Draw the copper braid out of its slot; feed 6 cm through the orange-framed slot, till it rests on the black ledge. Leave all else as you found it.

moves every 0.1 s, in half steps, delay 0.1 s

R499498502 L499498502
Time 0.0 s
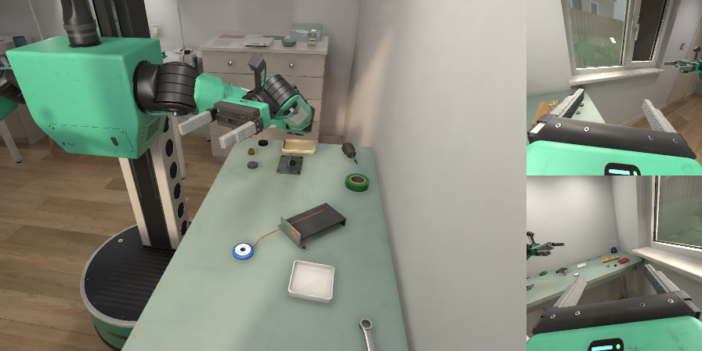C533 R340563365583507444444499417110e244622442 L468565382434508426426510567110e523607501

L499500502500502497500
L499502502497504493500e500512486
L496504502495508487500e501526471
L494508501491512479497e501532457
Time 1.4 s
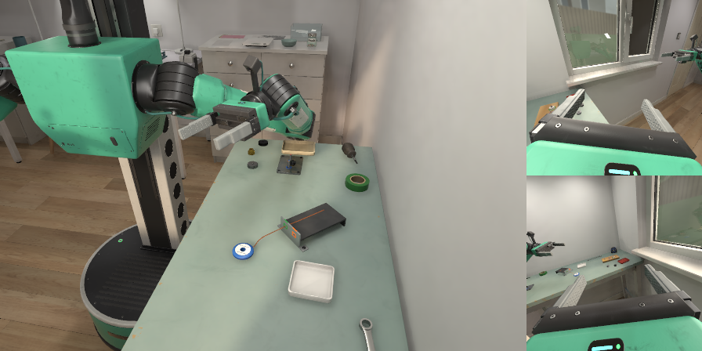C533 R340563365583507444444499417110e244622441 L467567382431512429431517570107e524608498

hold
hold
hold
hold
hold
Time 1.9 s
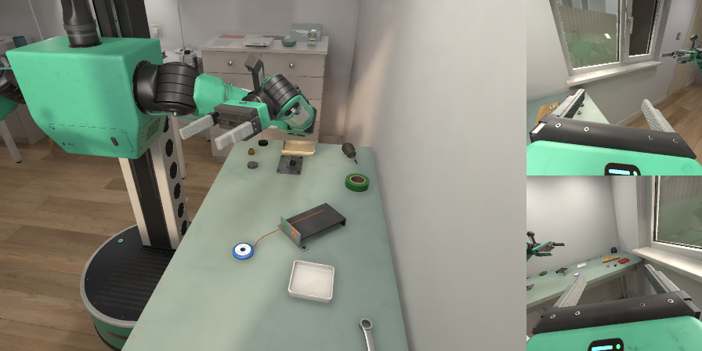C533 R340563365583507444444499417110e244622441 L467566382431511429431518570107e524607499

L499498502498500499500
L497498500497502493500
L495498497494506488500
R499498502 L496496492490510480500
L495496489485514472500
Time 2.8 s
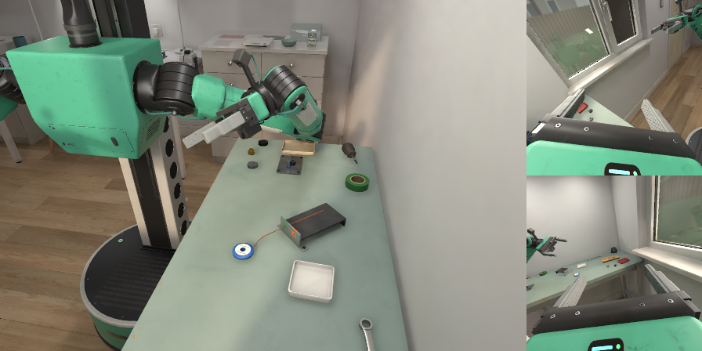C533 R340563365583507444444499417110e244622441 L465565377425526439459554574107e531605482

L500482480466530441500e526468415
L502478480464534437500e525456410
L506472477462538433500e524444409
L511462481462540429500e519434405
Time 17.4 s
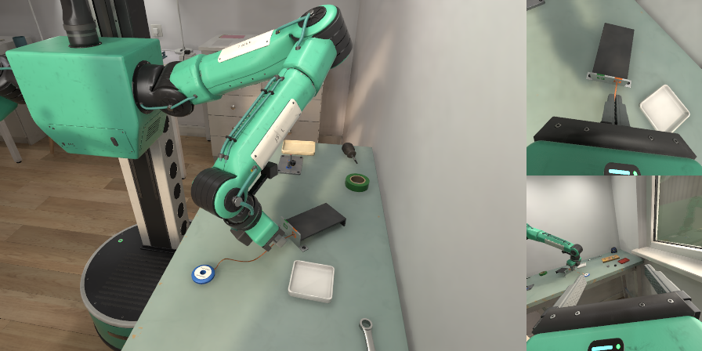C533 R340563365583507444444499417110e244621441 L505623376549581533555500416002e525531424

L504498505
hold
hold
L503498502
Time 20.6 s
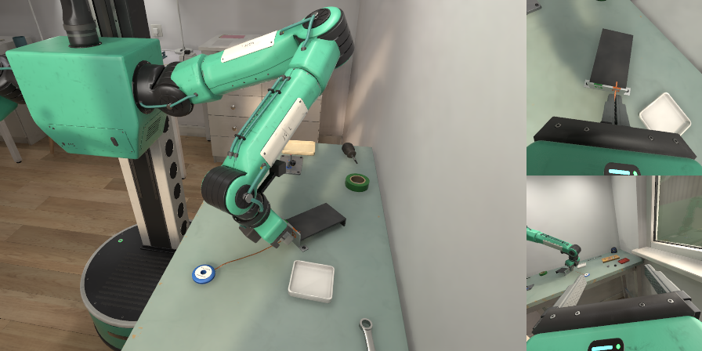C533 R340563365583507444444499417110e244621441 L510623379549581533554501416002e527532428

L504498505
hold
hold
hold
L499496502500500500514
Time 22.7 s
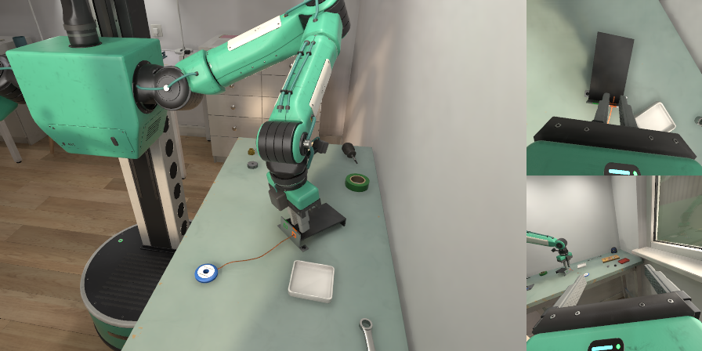C533 R340563365583507444444499417110e244622441 L516619383520597513553500415019e531526457

hold
hold
hold
L497500500499500502500
L497504500497500505497
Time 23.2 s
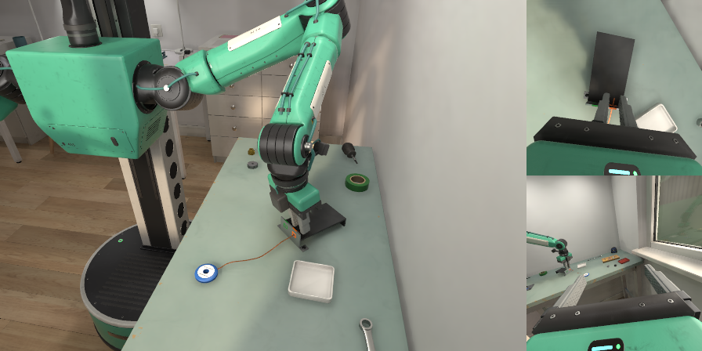C533 R340563365583507444444499417110e244622441 L516619383521597513553500415019e531527457

L497506500494500508500
L497508500493500510500
L497508500493500510500
L497504500495500507500
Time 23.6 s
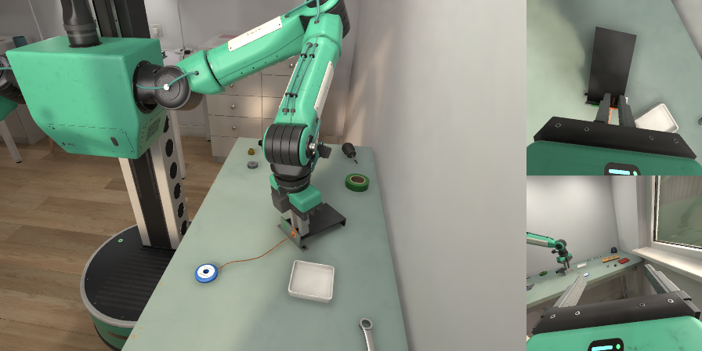C533 R340563365583507444444499417110e244621441 L516621382514599509553500415016e531527459

L499500502498500503500
hold
L499498502500500500497
hold
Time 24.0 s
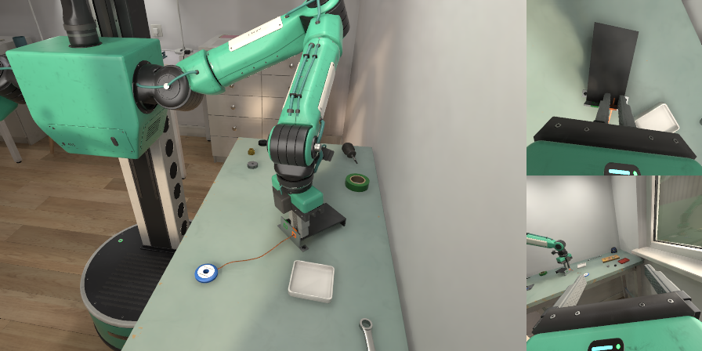C533 R340563365583507444444499417110e244622441 L516622382512599507553500415016e531527460

hold
L500496503500500500497
hold
L499498502500500500497
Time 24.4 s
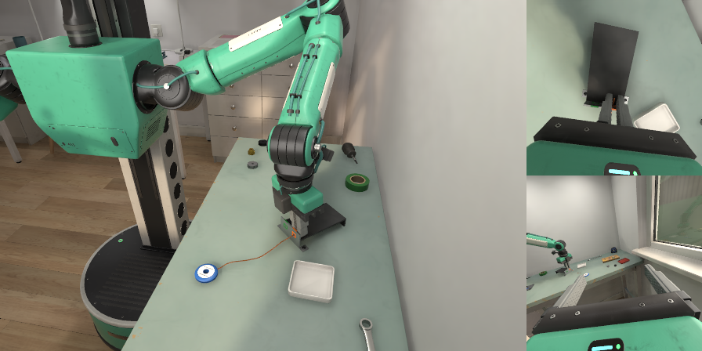C533 R340563365583507444444499417110e244622441 L516622382512599507553500415009e531527460

hold
L499498502500500500497
hold
hold
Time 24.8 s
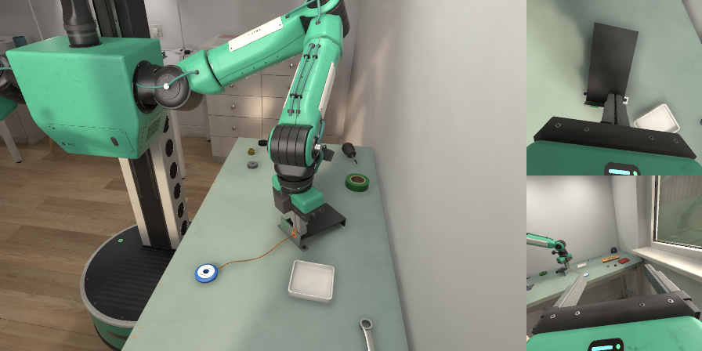C533 R340563365583507444444499417110e244622441 L516622382512599508553500415002e531527460

L502496504499500502509
L507496507498500503500
L512496511497500505500
L517496514495500507500
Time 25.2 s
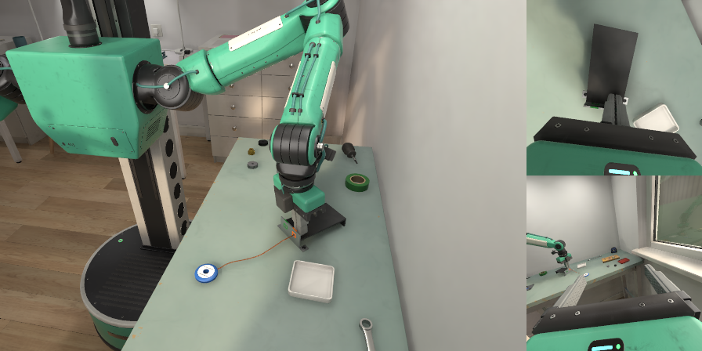C533 R340563365583507444444499417110e244622441 L517622383510599507553500415002e531526462

L518498516
L518498516
L520498514502500497500
L521498515505500493500
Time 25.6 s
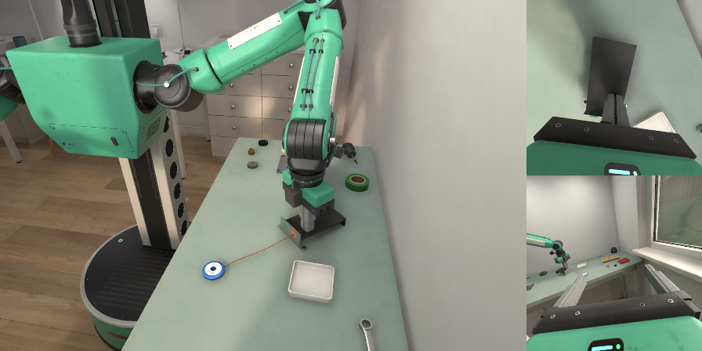C533 R340563365583507444444499417110e244622441 L521622386508600505553500415002e530524466

L523498516504500491500
L521496515503500492500
L515496513503500495500
L512498511503500495500
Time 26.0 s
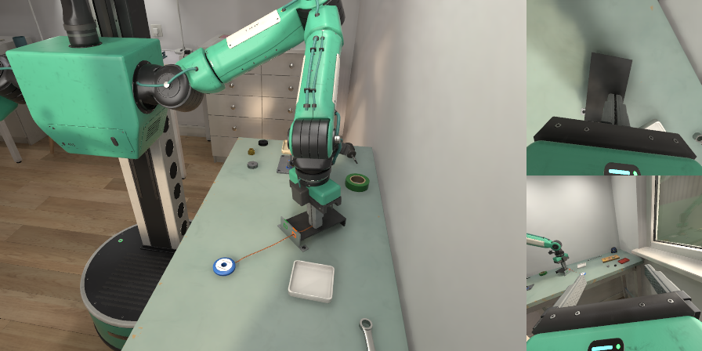C533 R340563365583507444444499417110e244622441 L526621389513599508553500415002e529523466

hold
hold
hold
L499498502500500500512
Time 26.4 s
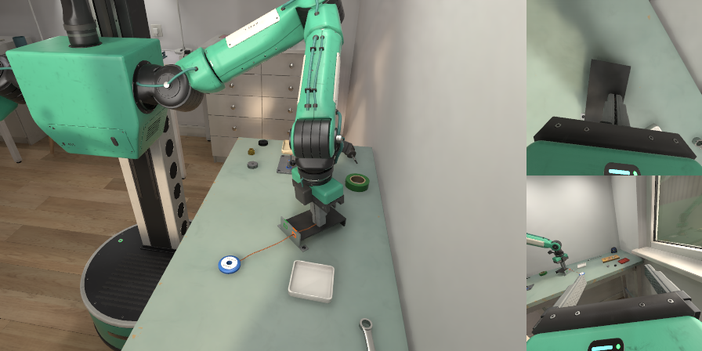C533 R340563365583507444444499417110e244622441 L527622390515598509553500415002e529522466

hold
hold
hold
L499494502498500499504
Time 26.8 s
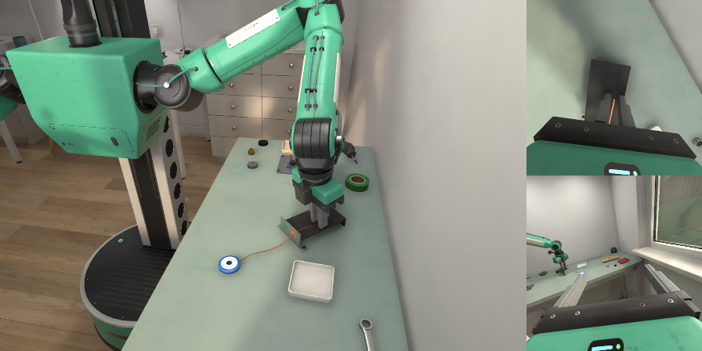C533 R340563365583507444444499417110e244622441 L527622390514598510553501415014e529522466

L499490502
L494480501501500498512
L488468496505500493500
L478460489508500486512
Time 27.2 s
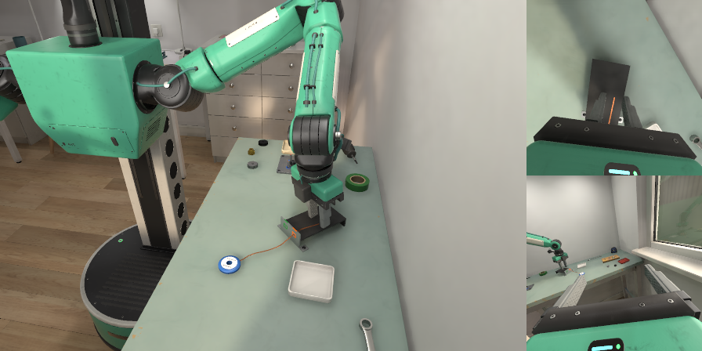C533 R340563365583507444444499417110e244622441 L526618389517598511553500415030e528521465

L466458483512500479500
L459456478516500474512
L456456476517500473500e493498424
L456456476517500473512e488494420
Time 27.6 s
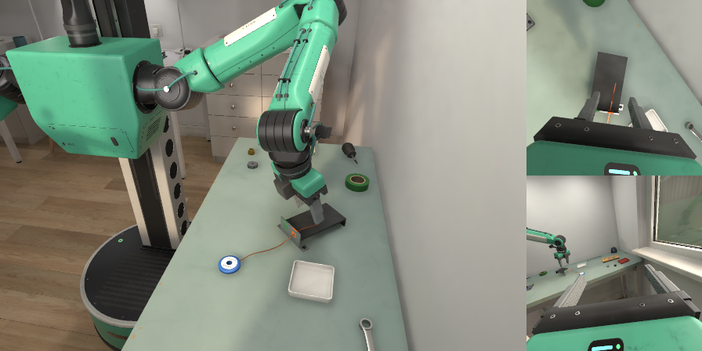C533 R340563365583507444444499417110e244622441 L518609384533592521553500415054e527520453

L457456477516500474500e482492418
L464462482512500479504
L475472487509500484500
L485484494506500492500
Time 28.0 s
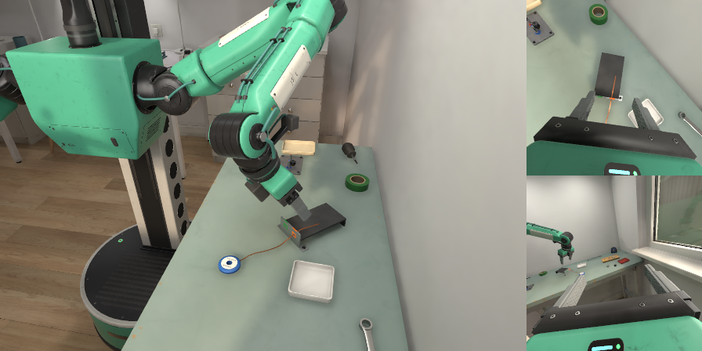C533 R340563365583507444444499417110e244622441 L511601379548583529553500415070e523517439

hold
hold
L500498503
hold
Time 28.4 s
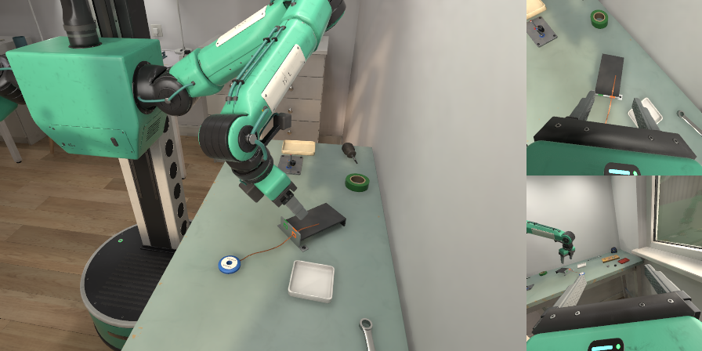C533 R340563365583507444444499417110e244622441 L510601379548582530553500415070e522517438

hold
hold
hold
hold
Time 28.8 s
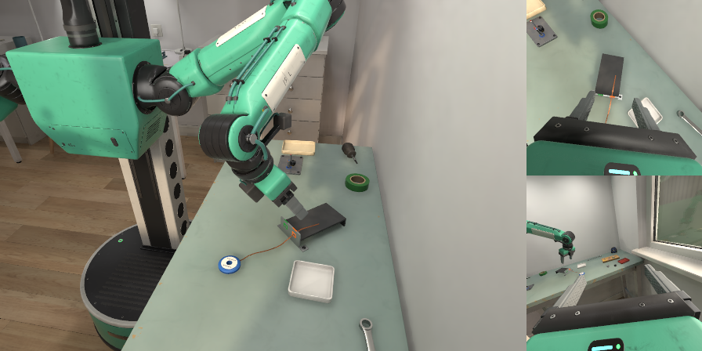C533 R340563365583507444444499417110e244622441 L510601379548582530553500415070e522517438

hold
hold
hold
hold
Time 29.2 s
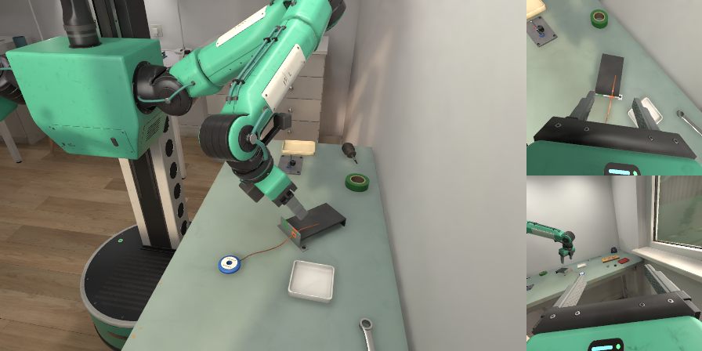C533 R340563365583507444444499417110e244622441 L510601379548582530553500415070e522517438

done
